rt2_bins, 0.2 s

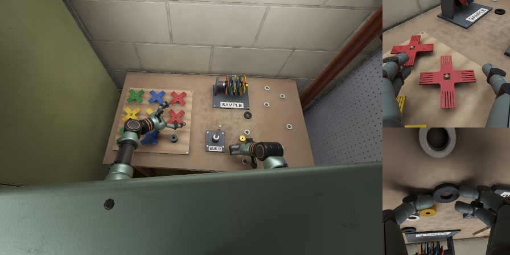R 362 -251 -5, 38 17 -91, -21 97 10, 31, tips 0 -26 129, 12 25 131, -12 19 129. L 532 46 53, 53 -70 -47, -82 -56 -10, 113, tips 0 66 145, 12 -65 146, -12 -64 147. Base. Head -4 66. Camera 112 -5 809, 41 -3 -91, -7 -100 0

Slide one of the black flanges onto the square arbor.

0 128 128 128 128 128 128 225 128 130 127 128 127 128 128 127 128 128 128 128 128 128 128 25 128 128 128 128 128 128 128 128 128 128 128 128 128 128
